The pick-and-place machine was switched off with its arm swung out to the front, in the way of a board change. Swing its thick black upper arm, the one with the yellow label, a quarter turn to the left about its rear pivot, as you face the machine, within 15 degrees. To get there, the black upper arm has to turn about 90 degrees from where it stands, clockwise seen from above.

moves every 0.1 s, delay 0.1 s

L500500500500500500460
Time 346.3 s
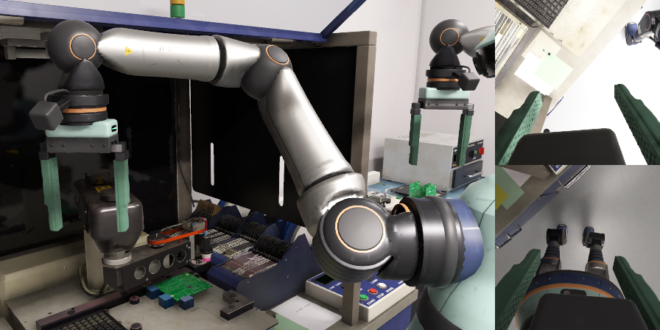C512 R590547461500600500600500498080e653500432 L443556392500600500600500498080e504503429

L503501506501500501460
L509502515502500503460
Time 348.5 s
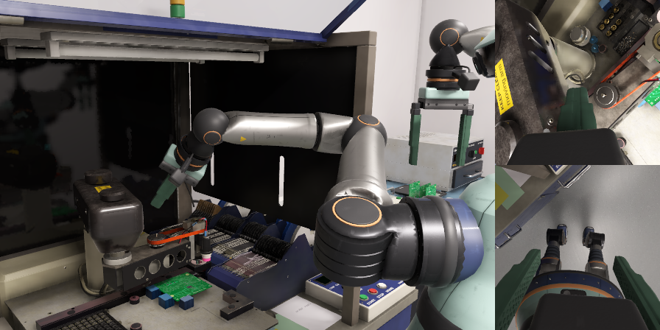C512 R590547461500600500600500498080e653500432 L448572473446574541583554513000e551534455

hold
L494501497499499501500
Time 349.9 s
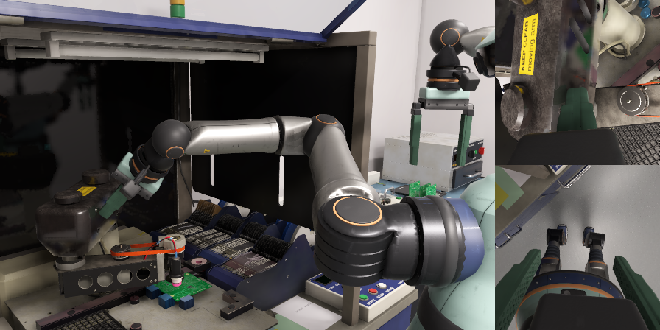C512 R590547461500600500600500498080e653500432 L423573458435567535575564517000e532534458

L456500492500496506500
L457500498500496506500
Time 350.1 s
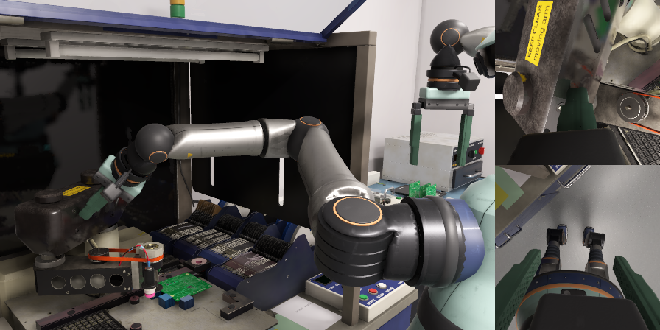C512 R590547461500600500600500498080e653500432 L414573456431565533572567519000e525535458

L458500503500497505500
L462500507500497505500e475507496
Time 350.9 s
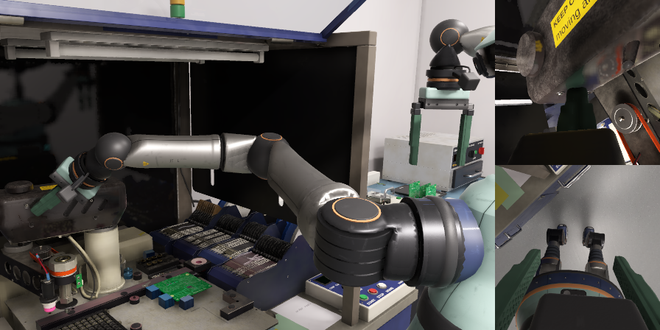C512 R590547461500600500600500498080e653500432 L389573462422557527562575523000e507543456

L496500503500499501500
L498500502
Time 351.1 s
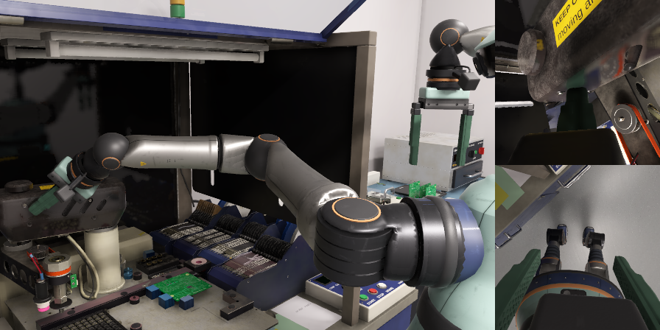C512 R590547461500600500600500498080e653500432 L388573463422556527562575523000e506543456

hold
hold
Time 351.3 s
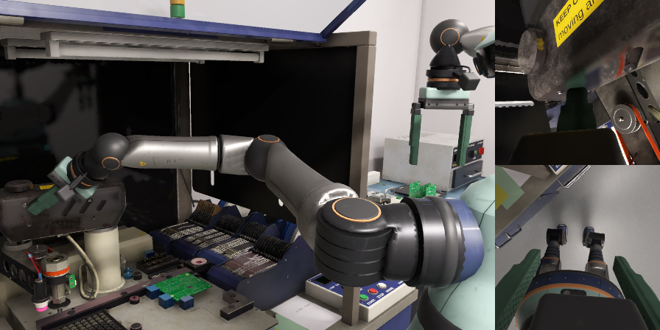C512 R590547461500600500600500498080e653500432 L388573463421556526562575524000e506544456

hold
L507497495
L516494489500500500540
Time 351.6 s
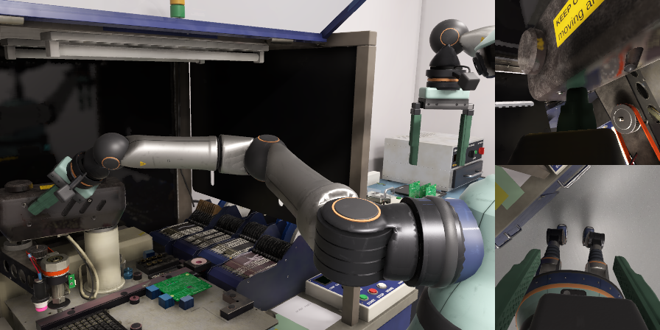C512 R590547461500600500600500498080e653500432 L388573463421556526562575524000e506543456

L525490482500500500540e520489504
L531488477500500500540e525486504
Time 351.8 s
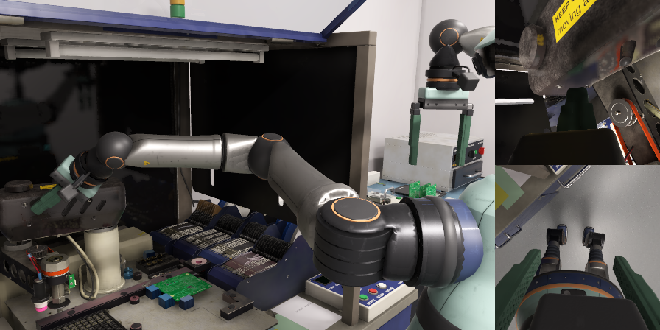C512 R590547461500600500600500498080e653500432 L391572461421556526562575524000e509543457

L535488474500500500540
L535488474500500500540
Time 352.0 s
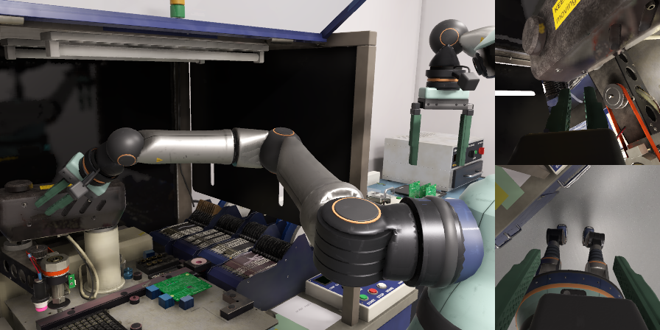C512 R590547461500600500600500498080e653500432 L397569456421556526561575524018e514539458

L533488475500500499540
L531489477500500499540
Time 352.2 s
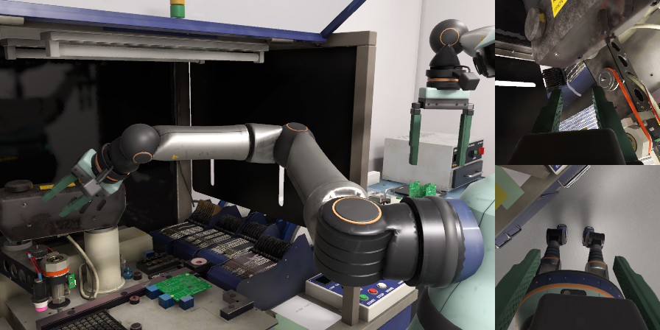C512 R590547461500600500600500498080e653500432 L405566450421555527561576524036e520538458

L524492482500500500535e516490498
L516495488
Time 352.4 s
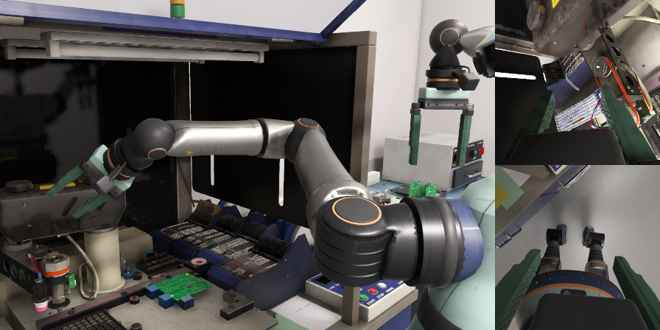C512 R590547461500600500600500498080e653500432 L412563445421556527561575524054e524535458

L508497493
hold
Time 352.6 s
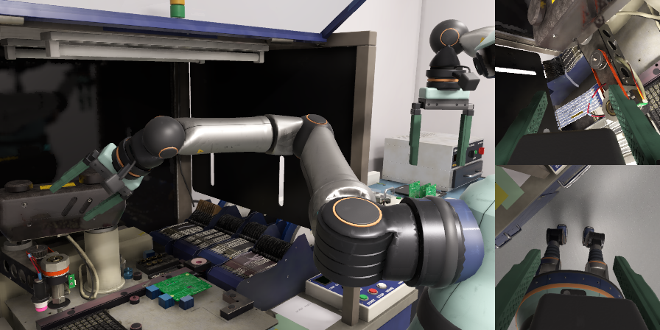C512 R590547461500600500600500498080e653500432 L416562442421555527561575524072e527534458

hold
hold
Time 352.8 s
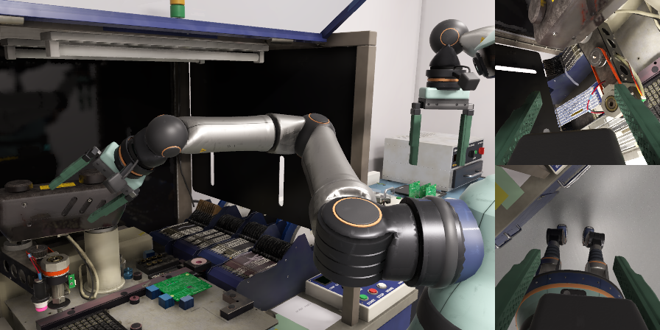C512 R590547461500600500600500498080e653500432 L416562442421555527561575524080e528533458

hold
hold
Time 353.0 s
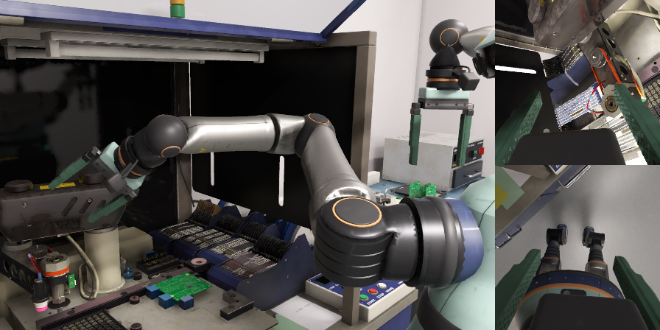C512 R590547461500600500600500498080e653500432 L416562442421555527561575524080e528533458

hold
hold
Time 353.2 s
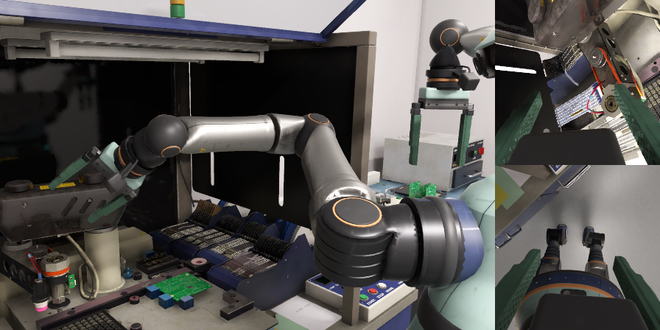C512 R590547461500600500600500498080e653500432 L416562442421556527561575524080e528533458

hold
hold
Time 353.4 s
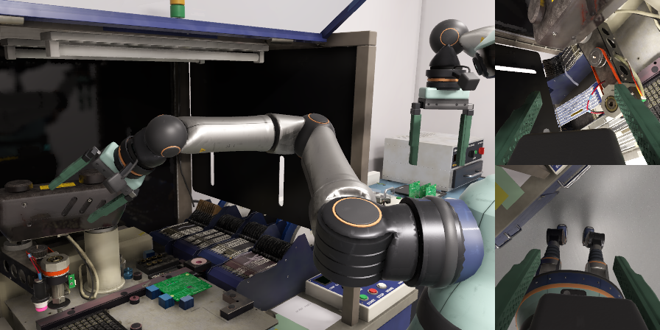C512 R590547461500600500600500498080e653500432 L416562442421556527561575524080e527533458

done
